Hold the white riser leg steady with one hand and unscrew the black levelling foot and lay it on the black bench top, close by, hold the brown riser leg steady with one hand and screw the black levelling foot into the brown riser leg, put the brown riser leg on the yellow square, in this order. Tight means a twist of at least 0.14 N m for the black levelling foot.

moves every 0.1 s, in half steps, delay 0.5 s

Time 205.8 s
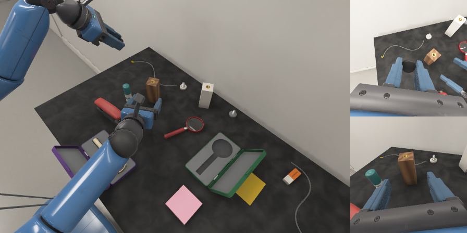C555 R477633363518534592598500481077e423609242 L455596392552577538539518410028e372597330

hold
R498498498
hold
R500500502500500500497
R503506514500500502497
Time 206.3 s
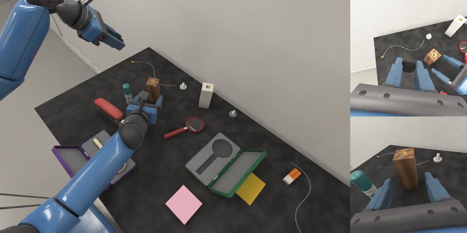C555 R479640372517534592598500482068e427607250 L455596392551577538539518410028e372597330

R504510528
R507514540
R509516543500500500497
R507514540
R504510530500500500460
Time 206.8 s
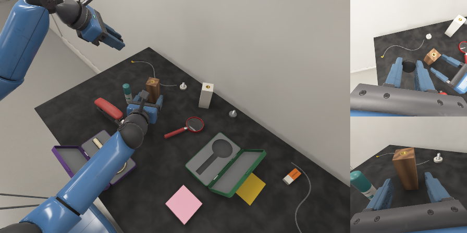C555 R479640373517534592598500482068e428607251 L455596392552577538539518410028e372597330

R503504514500500498460
R500500502500500500460
R500500498498500500490
R500500498498500500490
R500500500500500500490
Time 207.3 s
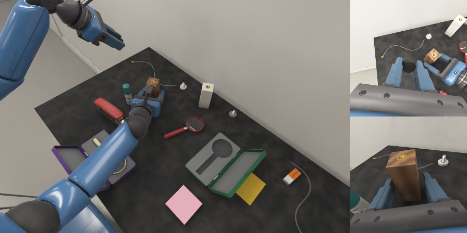C555 R480644383517534593598501482062e433603261 L455596392551577538539518410028e372597330

hold
hold
hold
hold
R500486500 L507508491497502508500
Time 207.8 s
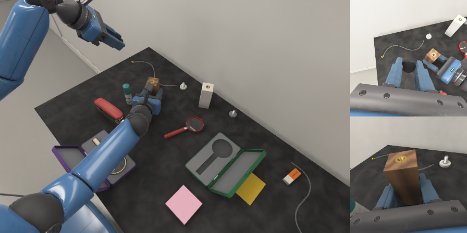C555 R481645385517534592598500482044e434603263 L455596392552577538539518410028e372597330

R500470496500498500500 L519520483489502515500
R493462482500490500500 L532532470484502523500
R486468467500480500500 L543542459478504532500
R481486455502474500500 L551548448475506538500
R481504451502472500500 L552550446473506540500
R486518469500482500500 L549546449475504538500
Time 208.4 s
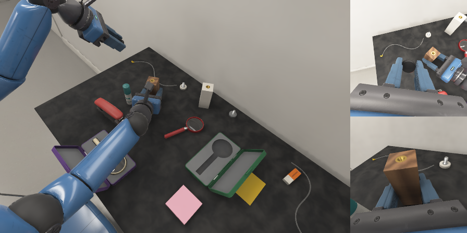C555 R480643385517534592598500482044e433603263 L457598390549580536538518409028e373596331

R495524490 L543540453476504536500
R498526500500498500500 L534536464480504529500
R498520502 L524532472483502521500
R498512500 L515528481491502513500
L505524492
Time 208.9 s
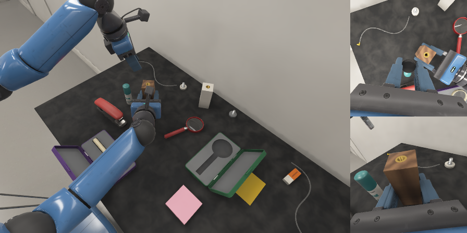C555 R477640374499534594600500501044e432605255 L469610378520597515530508405028e390584334

L500518498
hold
hold
hold
L498506498
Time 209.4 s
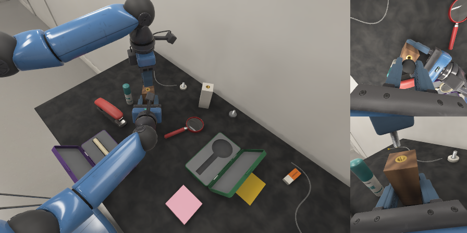C555 R476645374497534594600500503044e433605256 L477620371499600500527500404028e405566336

L498512498
L498512498
L500508500500508500500
L498506500500546500500
L498506500500588500500
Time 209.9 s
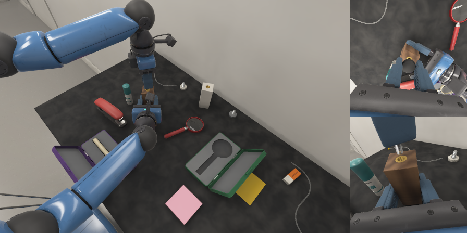C555 R476645374497534594600500503044e433605256 L477622370500600500527500404028e405566336

L498506500500608500500
L498506500498612500500
L498506500500612500500
L498506500500612500500
L498506502500614502500
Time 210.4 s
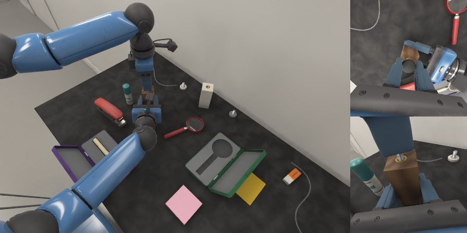C555 R476645374497534594600500503044e433605256 L476623370500600500503500400028e404567336

L498506502500614502500
L498506502500612500500
L498506502500612500500
L498506502500612500500
L498506502500612500500
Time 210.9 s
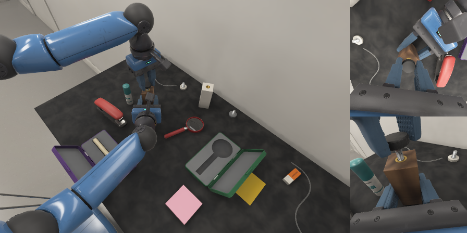C555 R476645374497534594600500503044e433605256 L476623370500600500415500448028e404567336

L500506502500612500500
L500506502500612500500
L500506502500612500500
L500506502502614500500
L500506502502614500500
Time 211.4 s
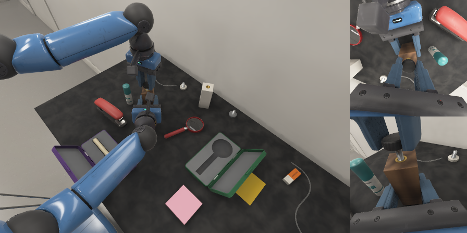C555 R476645374497534594600500503044e433605256 L476623370500600499413500549028e404567336

L500506502500612500500
L500506502500612500500
L500506502500612500500
L500506502500612500500
L500506500500614500500
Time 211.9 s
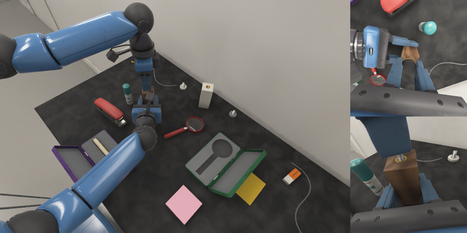C555 R476645374497534594600501503044e433605256 L476624370500600500501500600028e404567336

L500506500500614500500
L500506500500612500500
L500506500500612500500
L500506500500612500500
L500506500500612500500
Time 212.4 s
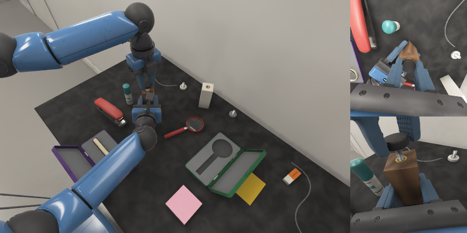C555 R476645374497534594600501503044e433605256 L476624370499600499587501549028e404566336

L500506500500606500500
L500504500500566500500
L498500500500524500500
L498498500
L500496500
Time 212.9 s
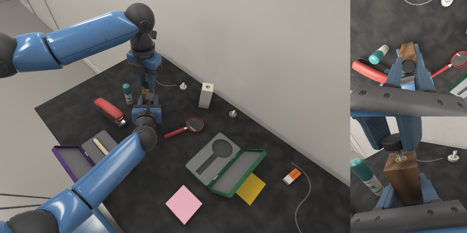C555 R476645374497534594600501503044e433605256 L476624370499600500585500448028e405566336

hold
hold
L498496500500500500514
R500500500 L498496500500500500510
hold
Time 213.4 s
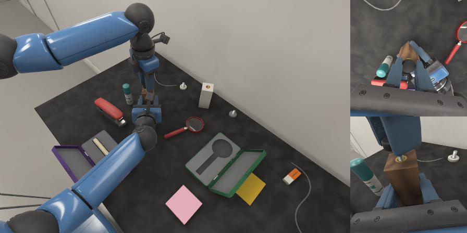C555 R476645374497534594600500503044e433605256 L476624370500600500558500419028e404567336

hold
hold
hold
hold
hold
L500500500500476500500
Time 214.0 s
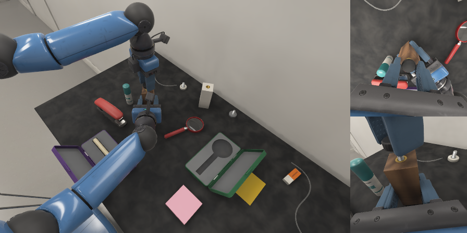C555 R476645374497534594600500503044e433605256 L476623370500600500558500419042e404567336

L500500500500430500500
L500500500500398500500
L500500500500390500500
L500500498500390500500
L498500498500390500500
L498500500500388500500
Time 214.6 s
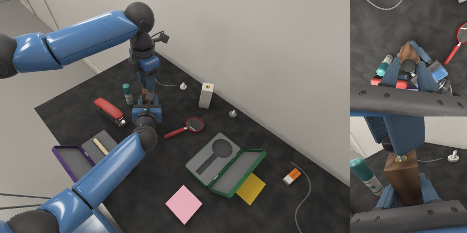C555 R476645374497534594600500503044e433605256 L476623370500600500564500423038e404567336

L500500500500388500500
L500500500500390500500
L500500500500390502500
L500500500500388502500
L500500500500388500500
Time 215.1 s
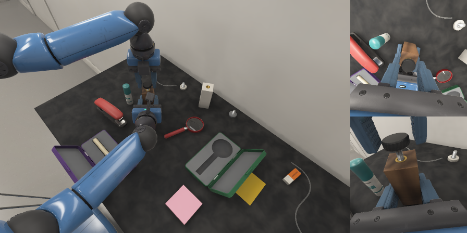C555 R476645374497534594600500503044e433605256 L476623370500600500599500513038e404567336

L498500498500390500500
L498500500500390500500
L500500500500388500500
L500500500500388500500
L500500500500390500500
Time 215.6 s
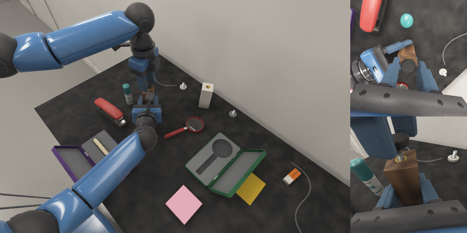C555 R476645374497534594600500503044e433605256 L476623370499600500536501593038e405566336

L500500500500390500500
L500500498500388500500
L500500498500388500500
L498500500500388502500
L498500500500390502500
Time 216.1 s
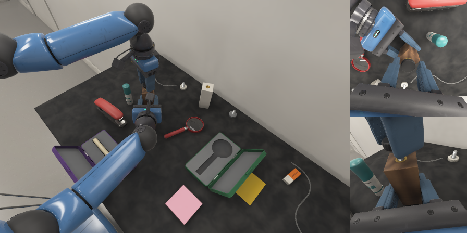C555 R476645374497534594600500503044e433605256 L476624370500600500436500577038e404567336

L500500500500390500500
L500500500502390500500
L500500500502388500500
L500500500500388500500
L500500500500388500500
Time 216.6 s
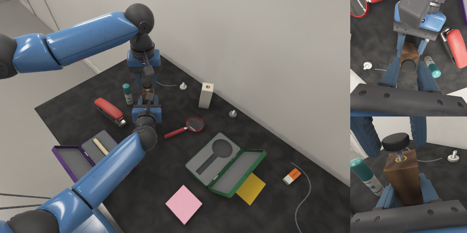C555 R476645374497534594600500503044e433605256 L476624370499600500402499482038e404567336

L500498500500390500500
L500500498500414500462
L498500500502460500500
L498500500502490500500
hold
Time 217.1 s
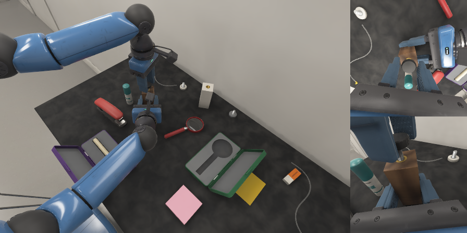C555 R476645374497534594600500503044e433605256 L476624370499600500467499405038e404567336

L500500500
hold
L500500500500526500500
L500500500500570500500
L500500500500602500500
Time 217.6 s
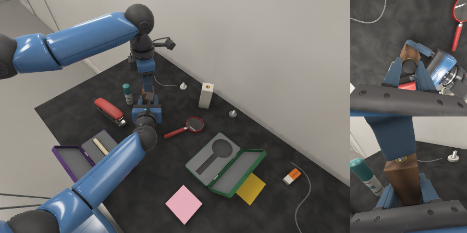C555 R476645374497534594600500503044e433605256 L476624370500600500527500404029e404567336

L500500500498610500500
L500500500498610500500
L500500500500612500500
L498500498500612500500
L498500498500612500500
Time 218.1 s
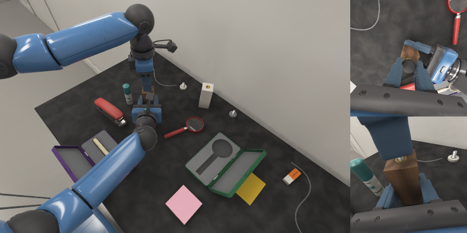C555 R476645374497534594600500503044e433605256 L476624370500600500503500400028e404567336

L500500500500612502500
L500500500498612502500
L498500500500612502500
L498500500500610500500
L498500500500610502500
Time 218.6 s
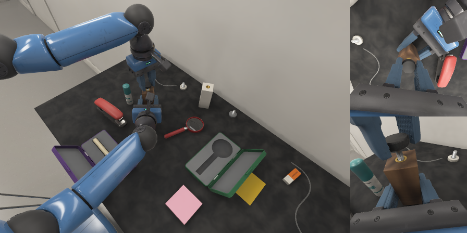C555 R476645374497534594600500503044e433605256 L476624370500600500414500448028e404567336

L498500500500612502500
L498500500500612502500
L498500500500612502500
L498500500502610500500
L498500500502610500500
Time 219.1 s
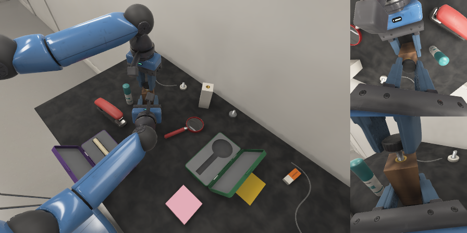C555 R476645374497534594600500503044e433605256 L476624370501600500413501549028e404567336

L500500500502612502500
L500500502502612502500
L500500502500612500500
L498500502500612500500
L498500500502610500500
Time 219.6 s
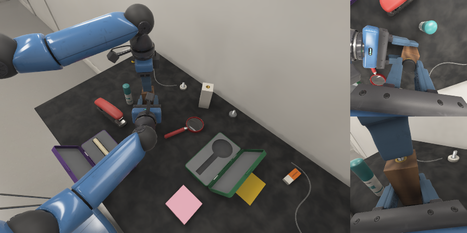C555 R476645374497534594600500503044e433605256 L476624370500600499501501600028e404567336

L500500500502612500500
L500500500500612500500
L500500500500612500500
L500500500500612498500
L500500500500610498500
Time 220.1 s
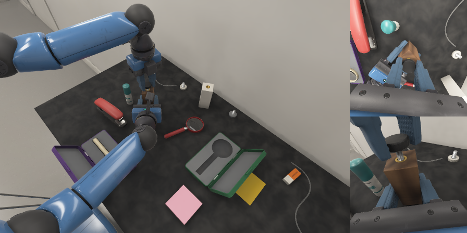C555 R476645374497535594600500503044e433605256 L476624370499600499588501548028e404566336

L500500500500584500500
L500500500500542500500
hold
hold
L500500500500500500515
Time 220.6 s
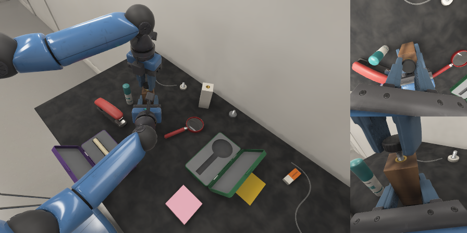C555 R476645374497534594600500503044e433605256 L476624370499600500584500446028e404567336

L500500500500500500510
hold
hold
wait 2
L500498500500492500500
L500498500500452500500
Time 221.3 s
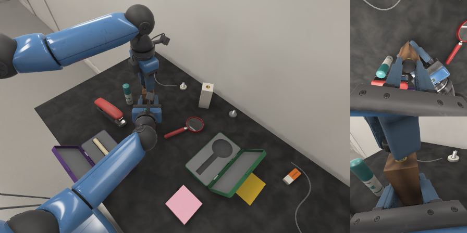C555 R476645374497534594600500503044e433605256 L476625370499600500558500418028e404567336

L500498500500410500500
L500500500500394500500
L500500500500390500500
L498500498500388500500
L498500498500388500500
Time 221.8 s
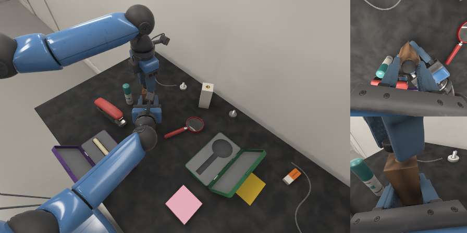C555 R476645374497534594600500503044e433605256 L476625370499600500560500420038e404567336

L500500500500390500500
L500498500500388500500
L500498500500388502500
L500500500500388502500
L500498500502390500500
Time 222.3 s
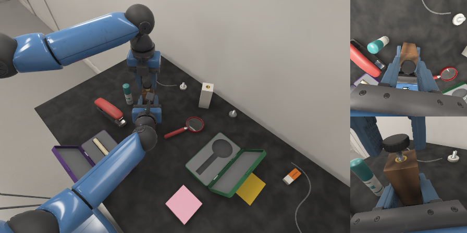C555 R476645374497534594600500503044e433605256 L476625370500600500600500503038e404567336

L500500498502390500500
L500500498500388500500
L500498500500388500500
L498498500500390500500
L498500500500388500500
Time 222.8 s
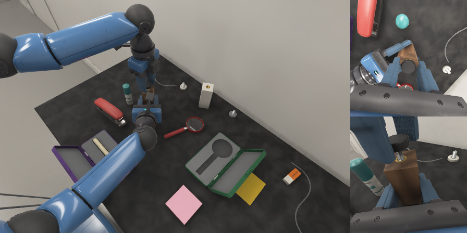C555 R476645374497534594600500503044e433605256 L476625370499600500546501589038e404566336

L500500500500388500500
L500498500500390500500
L500498500500390500500
L500500500500388500500
L500500500500388500500
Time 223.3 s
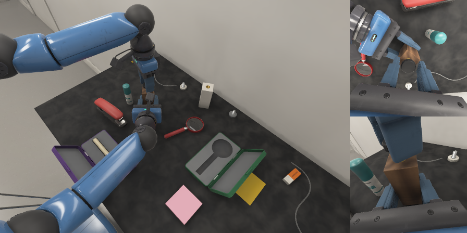C555 R476645374497534594600500503044e433605256 L476624370500600500445500584038e404567336

L500500500500388500500
L500500500500390500500
L500500500502390500500
L500498500502388500500
L500498498500388500500
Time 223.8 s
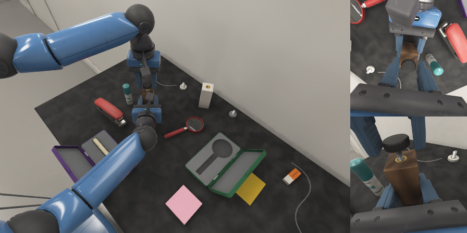C555 R476645374497534594600500503044e433605256 L476624370499600500400499493038e404567336

L498500498500388500500
L498500500500398500462
L500500500500436500500
hold
hold
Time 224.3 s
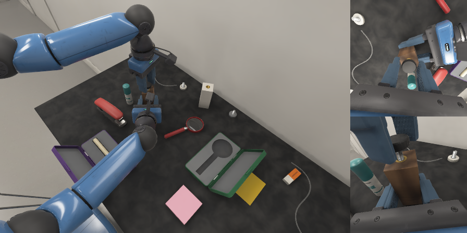C555 R476645374497534594600500503044e433605256 L476625370500600500457500409038e404567336

hold
hold
L500498500500508500500
L500498500500546500500
L500498500500588500500
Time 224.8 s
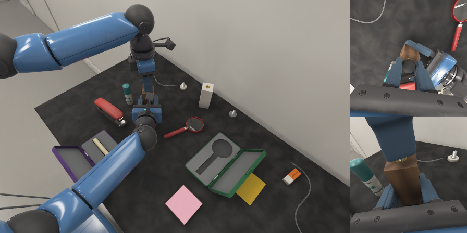C555 R476645374497534594600500503044e433605256 L476625370500600500527500404029e404567336

L500498500500608500500
L500498500500612500500
L500498500500612500500
L500498500500612500500
L498498500500610500500
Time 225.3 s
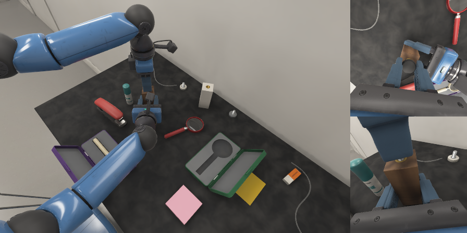C555 R476645374497534594600500503044e433605256 L476625370500600500503500400028e404567336

L498498500500610500500
L498498500500612500500
L500498500500612500500
L500498500500612500500
L500498500500610500500
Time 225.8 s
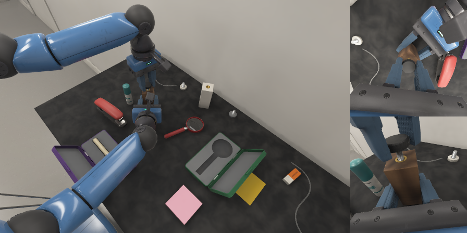C555 R476645374497534594600501503044e433605256 L476625370500600500414500449028e404567336

L498498500500610500500
L498498500500612500500
L498498500500612502500
L500498500502610502500
L500498500502612500500
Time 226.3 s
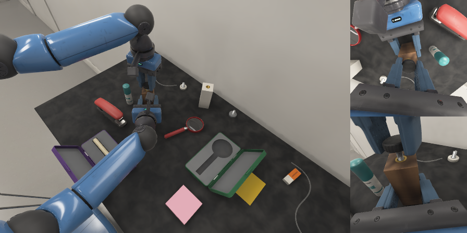C555 R476645374497534594600500503044e433605256 L476625370500600500413500550028e404567336

L498498500500612500500
L498498500500610500500
L498498500502612500500
L498498500502612500500
L500498500502612502500
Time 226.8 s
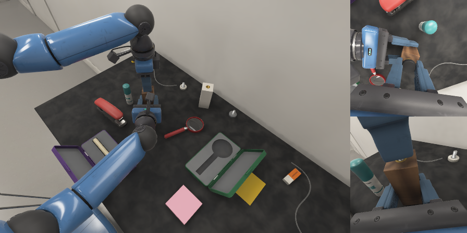C555 R476645374497534594600501503044e433605256 L476625370500600500501500600028e404567336

L500498500500612502500
L500498500500612500500
L498498500500610500500
L498498500500612500500
L498498500500612500500
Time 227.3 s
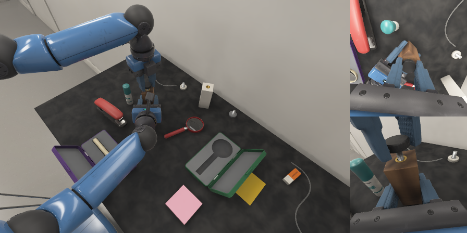C555 R476645374497534594600500503044e433605256 L476625370500600499588500548028e404567336

L500498500500604500500
L500498500500564500500
L500498500500522500500
hold
hold
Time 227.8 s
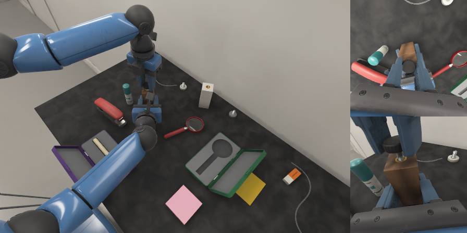C555 R476645374497534594600500503044e433605256 L476625370500600499585500447028e404567336

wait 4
L498496500502500500514
L498496500502500500510
L500498500500500500500
hold
hold
hold
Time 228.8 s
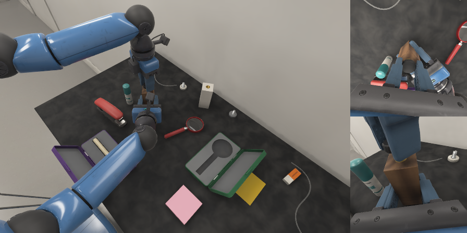C555 R476645374497534594600500503044e433605256 L476625370500600499558500419028e404567336

L500500498500476500500
L500498498500430500500
L498498500500398500500
L498500500500390500500
L500500500500390502500
